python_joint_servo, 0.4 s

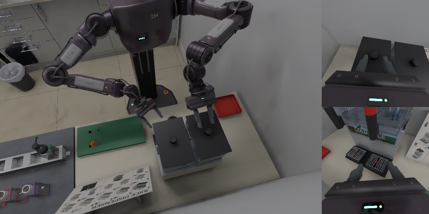R joints 47 64 -93 125 9 -43 -111, 472 -116 159, 74 31 -60, 38 -92 0, 74. L joints 104 25 -95 93 -66 -33 -31, 660 42 395, 77 -6 -63, -7 -100 0, 44. Torso joints 800. Base. Camera 856 -222 1068, -44 16 -88, 39 92 -2
right.servo_j([0.825, 1.114, -1.626, 2.188, 0.159, -0.755, -1.935])
right.gripper.move(0.074)
left.servo_j([1.819, 0.433, -1.653, 1.625, -1.159, -0.568, -0.542])
left.gripper.move(0.044)
torso.move(0.800)
base.move(0.000, 0.000, 0.000)

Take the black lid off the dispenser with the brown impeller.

right.servo_j([0.826, 1.114, -1.624, 2.188, 0.155, -0.756, -1.932])
left.servo_j([1.862, 0.328, -1.626, 1.626, -1.167, -0.510, -0.542])
left.gripper.move(0.052)
